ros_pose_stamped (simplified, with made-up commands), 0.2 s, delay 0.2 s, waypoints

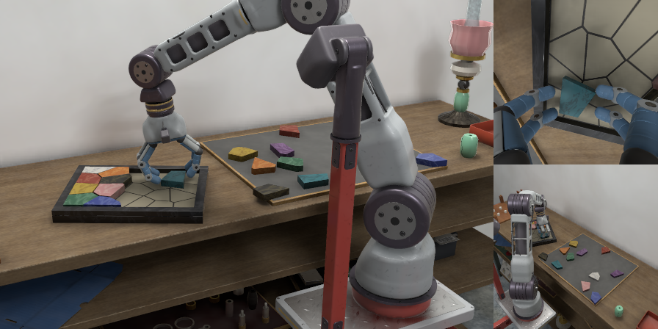R 700 326 35, -4 -14 -99, 26 95 -14, 56, tips 19 -36 137, 18 36 136, -18 36 136, -18 -36 136. Camera -587 785 620, 83 -41 -38, -44 -90 1
pose: {position: {x: 0.7002, y: 0.3265, z: 0.0349}, orientation: {x: -0.134, y: -0.988, z: 0.071, w: 0.011}}
gripper: {position: 0.0563}
thumb: {thumb_x: 0.0186, thumb_y: -0.0360, thumb_z: 0.1365}
index: {index_x: 0.0184, index_y: 0.0363, index_z: 0.1362}
middle: {middle_x: -0.0184, middle_y: 0.0364, middle_z: 0.1358}
ring: {ring_x: -0.0184, ring_y: -0.0360, ring_z: 0.1362}

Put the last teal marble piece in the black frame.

pose: {position: {x: 0.6958, y: 0.3175, z: 0.0349}, orientation: {x: -0.007, y: -0.997, z: 0.072, w: 0.002}}
thumb: {thumb_x: 0.0186, thumb_y: -0.0360, thumb_z: 0.1364}
index: {index_x: 0.0184, index_y: 0.0368, index_z: 0.1365}
middle: {middle_x: -0.0184, middle_y: 0.0366, middle_z: 0.1357}
ring: {ring_x: -0.0184, ring_y: -0.0363, ring_z: 0.1355}
